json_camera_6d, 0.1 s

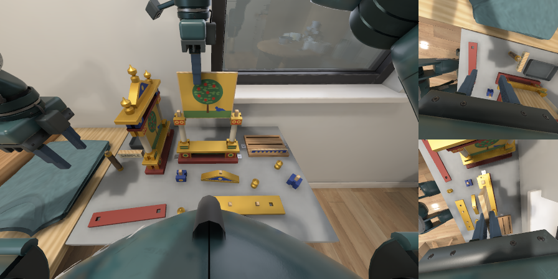R -32 -162 368, 0 70 72, -1 -72 70, 7. L -328 35 332, 0 70 71, -1 -71 70, 48. Base. Head 0 46. Camera 492, 0 -70 -72
{"right": {"position": [-0.032, -0.162, 0.368], "rotation": [-1.000, 0.004, -0.009, -0.009, -0.717, 0.697], "gripper": 0.007}, "left": {"position": [-0.328, 0.035, 0.332], "rotation": [-1.000, 0.012, -0.008, -0.014, -0.714, 0.701], "gripper": 0.048}, "base": [0.000, 0.000, 0.000], "head": [-0.001, 0.798]}

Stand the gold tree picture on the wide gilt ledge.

{"right": {"position": [-0.031, -0.145, 0.386], "rotation": [-1.000, 0.005, -0.008, -0.009, -0.717, 0.697], "gripper": 0.000}, "left": {"position": [-0.328, 0.034, 0.332], "rotation": [-1.000, 0.012, -0.008, -0.014, -0.714, 0.700], "gripper": 0.048}, "base": [0.000, 0.000, 0.000], "head": [-0.001, 0.798]}
